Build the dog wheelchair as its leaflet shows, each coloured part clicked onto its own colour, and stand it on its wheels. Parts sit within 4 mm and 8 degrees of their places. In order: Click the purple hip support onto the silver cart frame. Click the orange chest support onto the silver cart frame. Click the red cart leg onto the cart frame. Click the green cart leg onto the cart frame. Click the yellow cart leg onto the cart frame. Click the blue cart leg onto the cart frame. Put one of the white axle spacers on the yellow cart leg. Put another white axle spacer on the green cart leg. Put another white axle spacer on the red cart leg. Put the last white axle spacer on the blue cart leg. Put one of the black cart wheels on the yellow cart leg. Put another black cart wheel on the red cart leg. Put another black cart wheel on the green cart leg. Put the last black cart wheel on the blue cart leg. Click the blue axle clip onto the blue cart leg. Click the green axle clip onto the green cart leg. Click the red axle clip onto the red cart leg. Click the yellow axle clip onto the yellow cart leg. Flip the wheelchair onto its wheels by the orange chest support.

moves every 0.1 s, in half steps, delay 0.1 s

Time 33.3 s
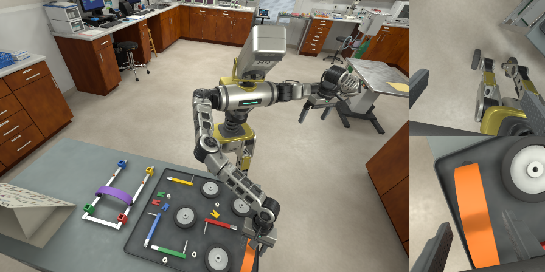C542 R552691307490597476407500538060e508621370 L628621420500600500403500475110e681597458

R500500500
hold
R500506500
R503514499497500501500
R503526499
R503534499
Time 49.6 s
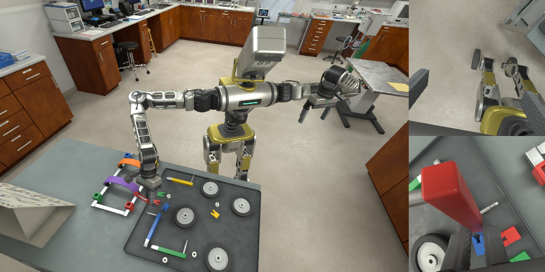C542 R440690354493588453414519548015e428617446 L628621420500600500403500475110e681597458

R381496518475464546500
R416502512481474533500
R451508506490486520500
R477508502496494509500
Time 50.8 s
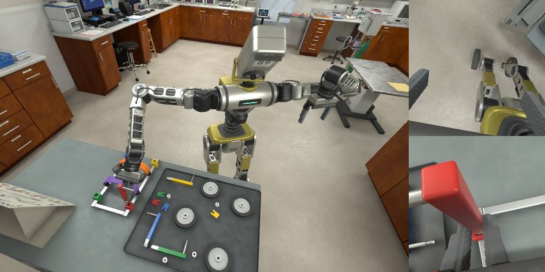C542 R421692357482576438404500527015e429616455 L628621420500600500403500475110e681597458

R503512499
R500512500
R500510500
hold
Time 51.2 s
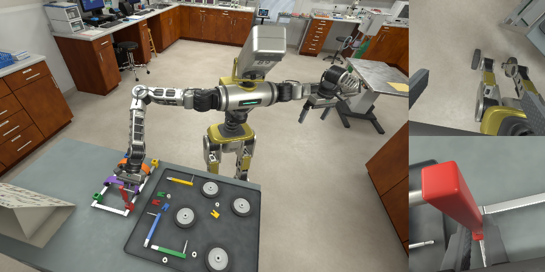C542 R421694357482576438404500528015e429617454 L628621420500600500403500475110e681597458

R500502500
hold
hold
R500508500e501508503
R500516500
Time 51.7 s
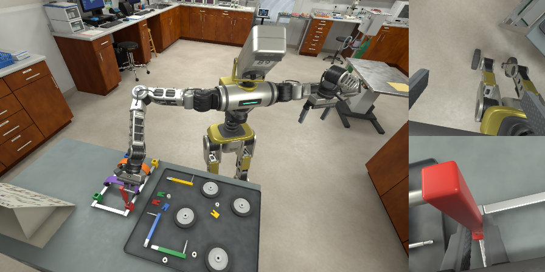C542 R421695357482576438404500528015e429618454 L628621420500600500403500475110e681597458

R500520500
R502518501
R500518500
R500518500
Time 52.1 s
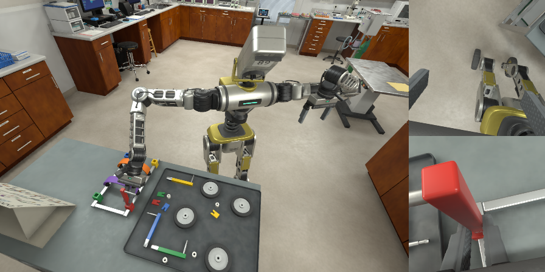C542 R421699357482576438404500528015e429619453 L628621420500600500403500475110e681597458

R499522502
R499526502
R499528502
R499526502
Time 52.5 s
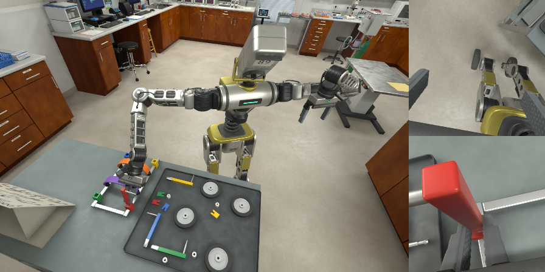C542 R421699357482575437404500528015e429620453 L629621420500600500403500475110e682597458

R500516500
R500508500
R502500501
R502492501
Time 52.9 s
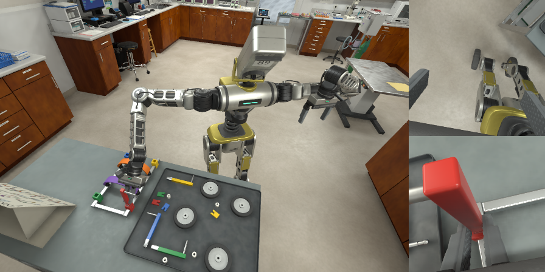C542 R421699357482576437404500528015e429619453 L628621420500600500403500475110e681597458

R500490500
hold
hold
hold
R501504503
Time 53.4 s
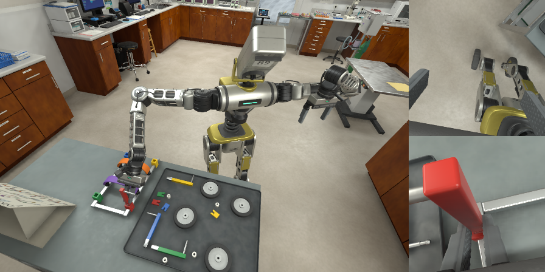C542 R421698357483576437404501528015e429619453 L628621420500600500403500475110e681597458

R501506503
R500504500
R500502500503500499517
R502500501
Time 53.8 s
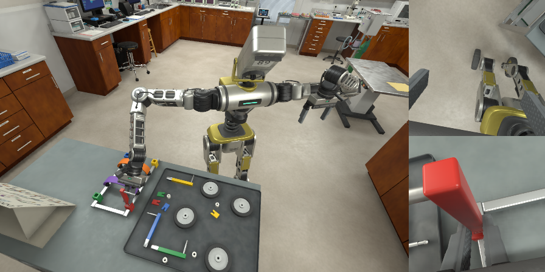C542 R421699357482576437404501528030e429619453 L628621420500600500403500475110e681597458

hold
hold
R501500503
R502488511
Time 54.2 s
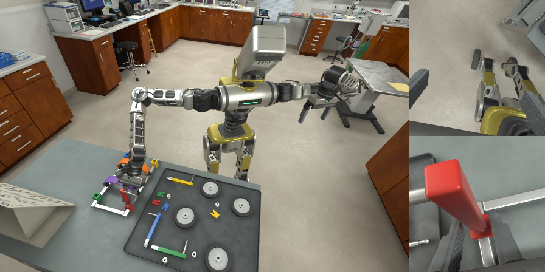C542 R421699357483576438404501528032e429618452 L628621420500600500403500475110e681597458

R505472522e504492534
R508442529e508484550
R507412530498504499506
R496394524494520494500
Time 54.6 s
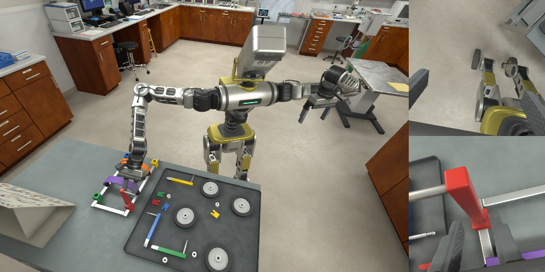C542 R423687363482576438404501529038e430614462 L628621420500600500403500475110e682597458

R486390515489538488500e514498549
R477410506485554483500
R469436504482564479500
R467454503481566478500
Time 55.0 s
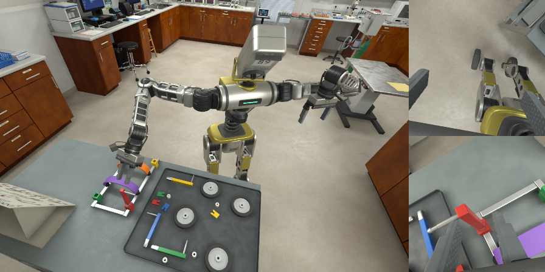C542 R418667365468573440422516561038e433616470 L628621420500600500403500475110e682597458

R467464503478568479500e498530489
R468470501478568479500e494528480
R468474501479568477500e492522469
R469476504481566478500e491514466
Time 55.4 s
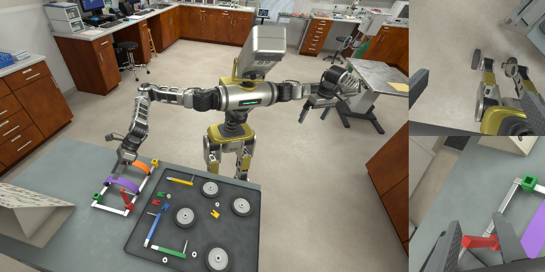C542 R411660366451571449465537586038e432621465 L628621420500600500403500475110e681597458

R471480505481566478500e492514461
R472482503481568478500e490510456
R472486503481568478500e491504451
R473488504481568478500e492500457
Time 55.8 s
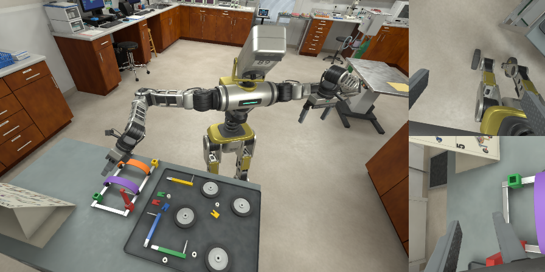C542 R405656367442574467517551584038e430623456 L628621420500600500403500475110e681597458

R472490506478566479500e495500456
R473494504478566479500e496498455
R475498503481566478500e497496457
R477500502482564479500e498494456
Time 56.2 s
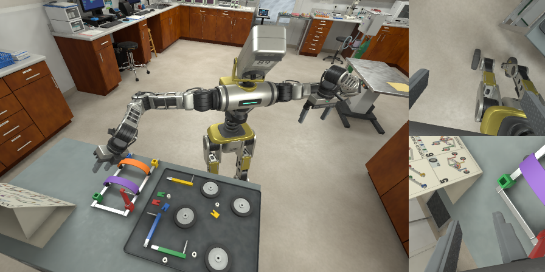C542 R399655368443580485563555555038e429623447 L628621420500600500403500475110e682597458

R480504501483556482500
R486508500487542487500
R491508499493526493500
R496504500498512496500
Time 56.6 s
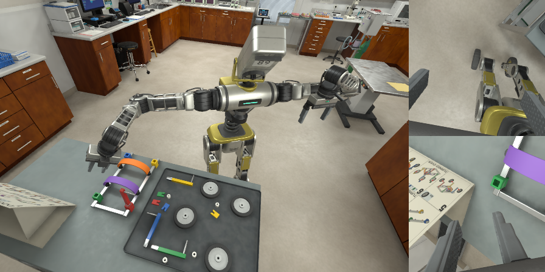C542 R396656368448585495582551526038e429622441 L628621420500600500403500475110e681597458

hold
hold
hold
B500500503
B500500513
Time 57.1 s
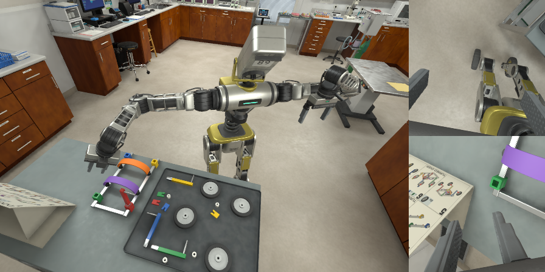C542 R396656367449586496583551525038e429622440 L628621420500600500403500475110e682597458

B500500528
R504500498 L502500501 B500500542
B500500553
R501500498 B500500562
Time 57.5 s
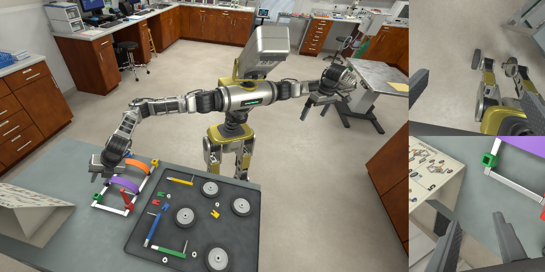C542 R409656349449586490579551534038e433621426 L634621429500600500407500464110e682597473

R501500498 B500500569
B500500573
L502500501 B500500573
B500500570
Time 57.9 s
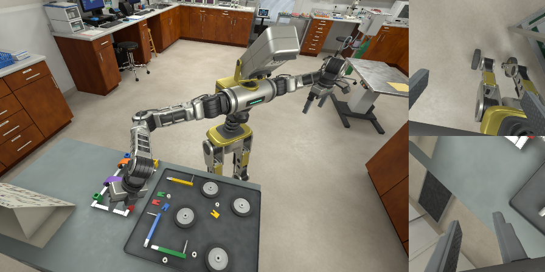C542 R439656321453586479570551551038e445621401 L641621448500600500417500444110e678597501

B500500563
B500500555
B500500544
R497500501 L498500499 B500500531
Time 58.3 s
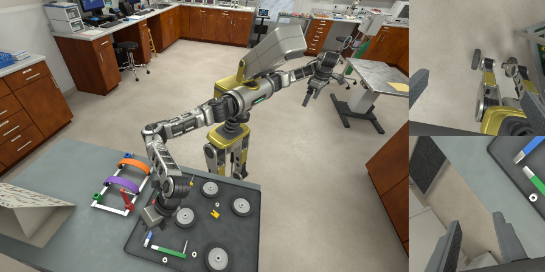C542 R466656304457586472560551562038e459621383 L643621463500600500427500431110e671597522

B500500516
R494500501 L499500497
hold
hold
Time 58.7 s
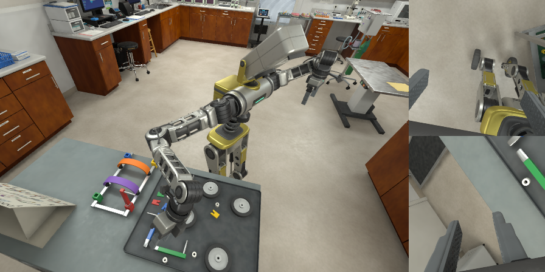C542 R470656301458586470558551564038e461621381 L643621465500600500429500429110e670597525

hold
hold
R499504502496508500500
R497510501488516500500
R496520502480530501500
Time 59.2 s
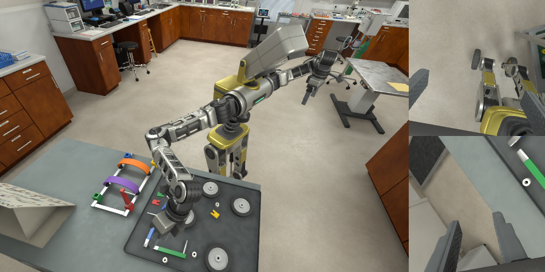C542 R470657302457585470561552560038e461622381 L643621465500600500429500429110e670597525

R496528507471544500500
R496532507465552499500
R493534507462558499500
R493536507461560501500e510500485
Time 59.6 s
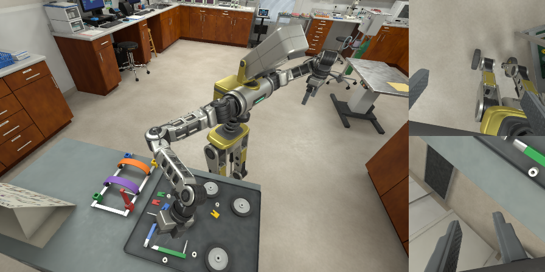C542 R469663303446578469575562524038e461621381 L643621465500600500429500429110e670597525

R493538510461560501500e513500480
R495538511462558499500
R493538510462558499500
R493538510461560498500
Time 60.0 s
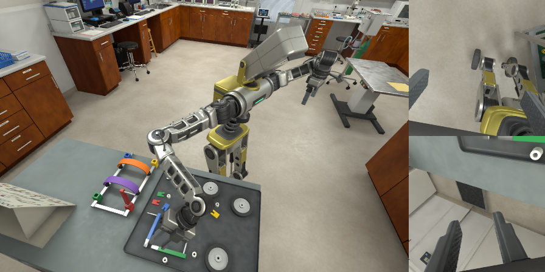C542 R467672305430568476571561465038e464620376 L643621465500600500429500429110e670597525

R494540513460560500500e529478462
R496540514461560501500
R497542515462560499500
R499544513461560498500
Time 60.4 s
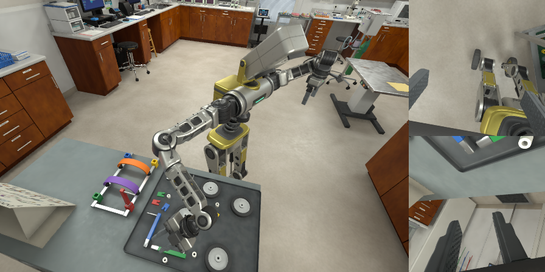C542 R466680308423563489549547427038e472617367 L643621465500600500429500429110e670597525

R497546512461560498500
R499546513461560501500
R499548513461558501500
R499550513464554501500
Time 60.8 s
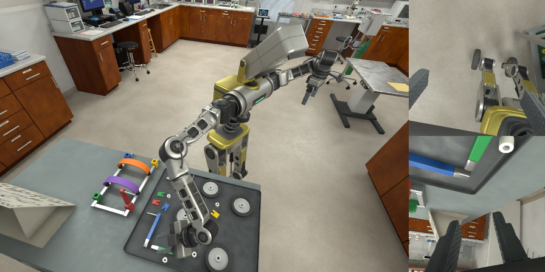C542 R465690311421561506509522403038e481617360 L643621465500600500429500429110e670597525

R500548512468550498500e529524485
R502540508477536499500e521522490
R500530504486520500500
R502516501494508498500
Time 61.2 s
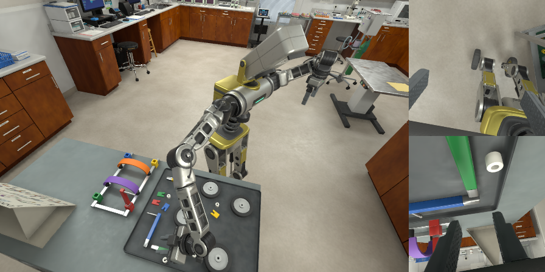C542 R465699313425564518478501403038e487621357 L643621465500600500429500429110e670597525

R500506500498502499500
hold
hold
R499512502500500500486
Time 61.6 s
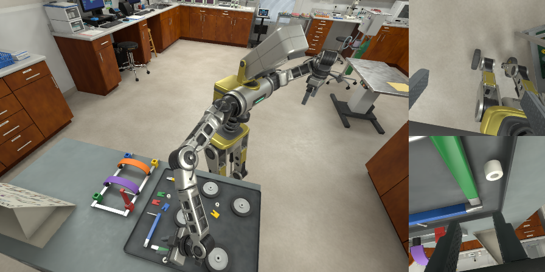C542 R465701313426564519475500403038e487622357 L643621465500600500429500429110e670597525

R499528502
R498540499
R498544499
R500538500
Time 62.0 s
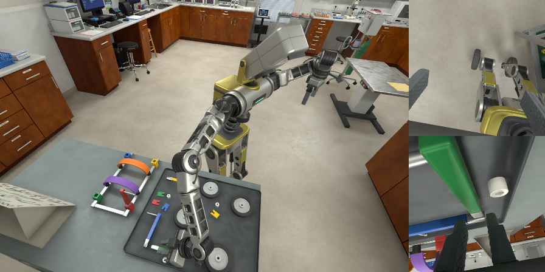C542 R465708313426564519475499403024e491626355 L643621465500600500429500429110e670597525

R500526500
R500512500
hold
hold
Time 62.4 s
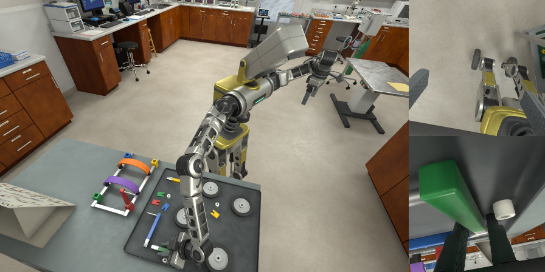C542 R465712313426564518475499403024e493628354 L643621465500600500429500429110e670597525

R500500500500500500476
hold
hold
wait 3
R502484501
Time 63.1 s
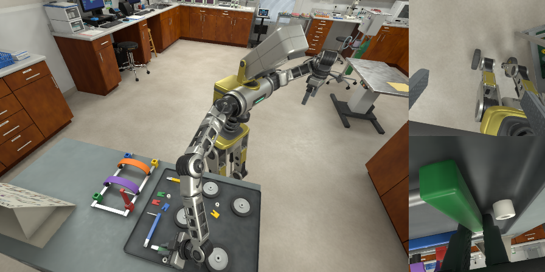C542 R465712313426564518475499403015e493628354 L643621465500600500429500429110e670597525

R500466500
R500442500
R500428500
R500434500
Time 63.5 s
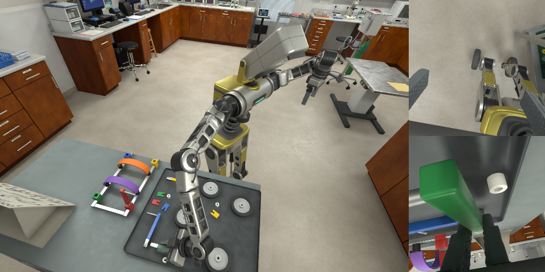C542 R465701313426565518476499403015e486622357 L643621465500600500429500429110e670597525

R500454500
R498476499
hold
R500500500
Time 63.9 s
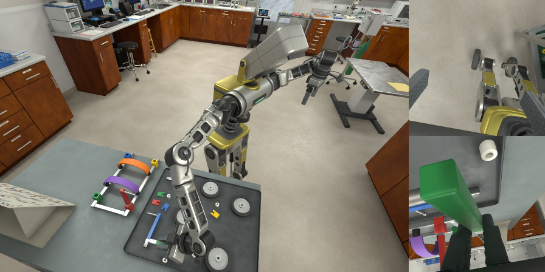C542 R465694313426564519475500403015e483620359 L643621465500600500429500429110e670597525

hold
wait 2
B500500503
B500500513
B500500528
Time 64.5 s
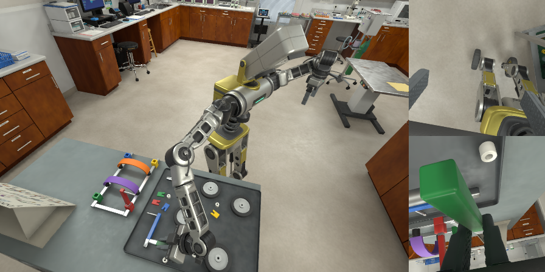C542 R467694312425564518477500403015e485620358 L643621466500600500431500428110e669597527

R503498499 B500500543
L501500503 B500500554
R503500499 B500500563
R503500499 B500500569
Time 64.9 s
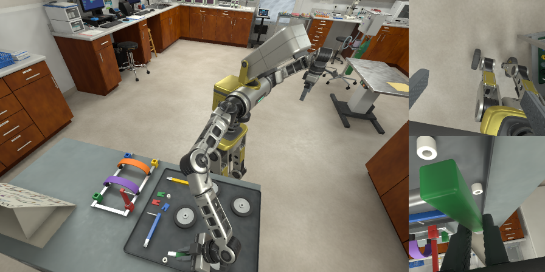C542 R493694300424564506492500400015e503620348 L643621481500600500443500418110e659597544

R503500499500498500500 B500500572
B500500572
B500500569
B500500562
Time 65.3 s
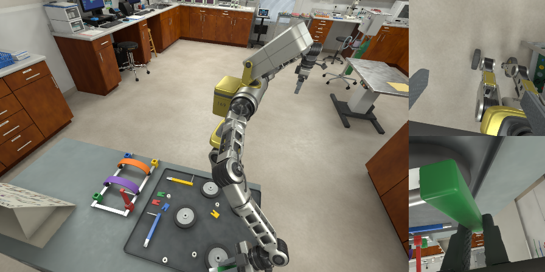C542 R532694291424564488515500401015e531620340 L638621500500600500462500408110e640597565

B500500552
R497500501 B500500540
R496500500 B500500527
B500500513
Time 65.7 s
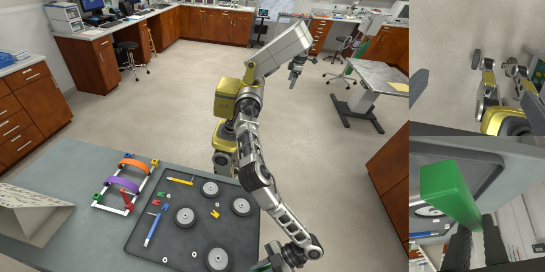C542 R555694290426564479527500404015e547620339 L634621510500600500474500403110e627597575

R497500498500502500500 L501500498 B497500503
B490500499
B481500499
B472500500
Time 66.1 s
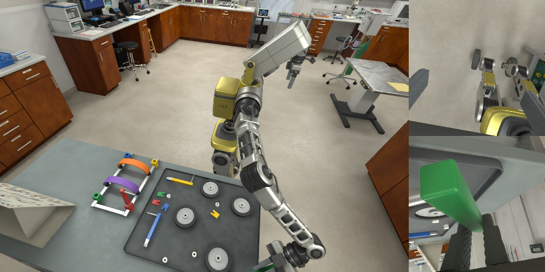C542 R551694290426564479527500404015e544620340 L630621511500600500474500403110e623597577

B464500500
R499500502 B458500500
B451500500
B445500500
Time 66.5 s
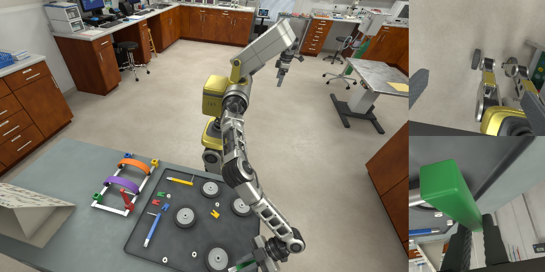C542 R534694295426564479527500404015e527620344 L613621516500600500474500403110e605597581

B440500500
B437500501
B434500501
B431500500
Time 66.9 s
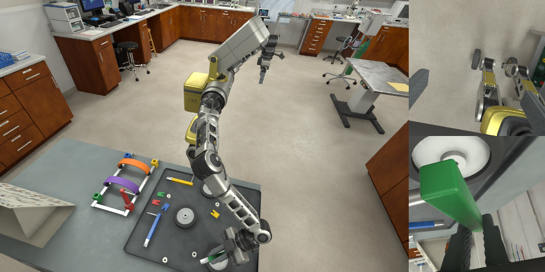C542 R508694302426564479527500404015e500620351 L586621523500600500474500403110e579597588

B430500500
B430500500
B432500500
B434500500
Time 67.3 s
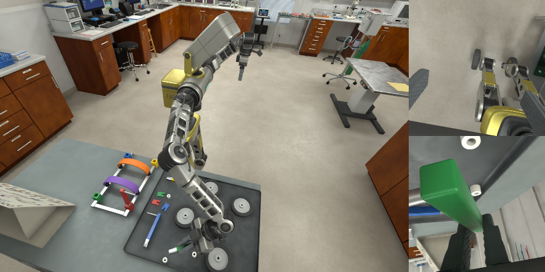C542 R478694310426564479527500404015e471620359 L556621531500600500474500403110e549597596

B437500500
B441500500
B446500500
B452500500
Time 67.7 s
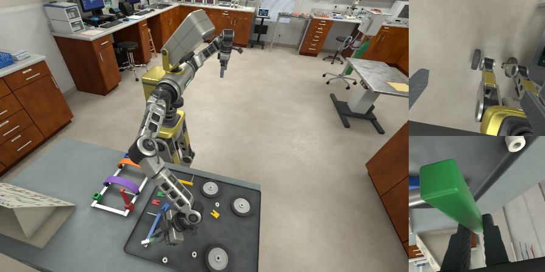C542 R452694317426564479527500404015e445620366 L531621538500600500474500403110e524597603

B459500500
B467500500
B474500500
B482500500
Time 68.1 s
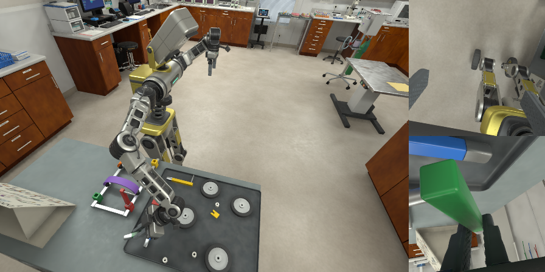C542 R438694321426564479527500404015e431620370 L516621542500600500474500403110e509597607

B491500500
hold
hold
hold
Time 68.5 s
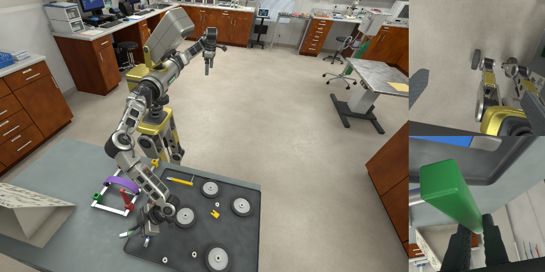C542 R436694322426564479527500404015e428620370 L514621543500600500474500403110e507597608

hold
hold
hold
R499484502501500498500
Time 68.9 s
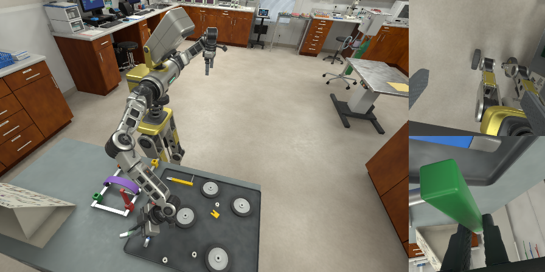C542 R436694322426564479527500404015e429620370 L514621543500600500474500403110e507597608

R492464505505498496500
R476442518514490485500
R458428532525482476500
R436436547536476466500
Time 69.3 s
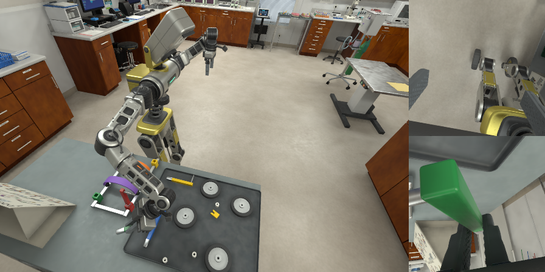C542 R431683325435574481535506406015e410616373 L514621543500600500474500403110e507597608

R425454557543470459500
R422470562548468455500e368518579
R423482564548468455500e394512579
R423492564548468455500e415496576
